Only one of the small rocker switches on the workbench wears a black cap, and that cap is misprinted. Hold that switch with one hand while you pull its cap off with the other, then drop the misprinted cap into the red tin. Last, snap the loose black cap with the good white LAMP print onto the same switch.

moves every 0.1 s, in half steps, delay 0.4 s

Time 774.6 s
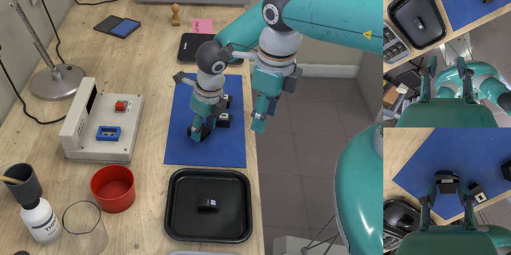C546 R508675416494600504564501577049e574583430 L536628381500600500552500585046e583560327

R502496500498500500460
R502496500498500500460
R500496500500502500460
hold
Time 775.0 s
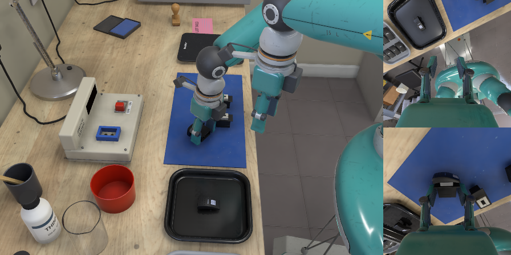C546 R508677416493600504564501577049e573585431 L536628381500600500552500585046e583560327

R500498498500500500460
R502498499500498500490
R502496500500500500490
R502478500500500500490
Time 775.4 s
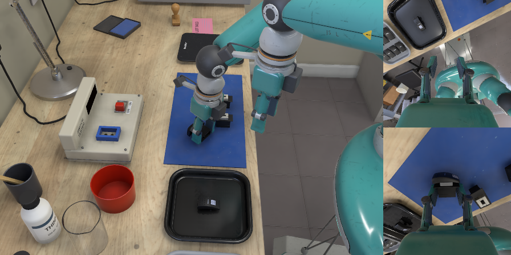C546 R508677416494600504565501576038e573585431 L536628381500600500552500585046e583560327

R500458500499504498500
R502448499490526489500
R502448499479552478500
R505456497473570468500
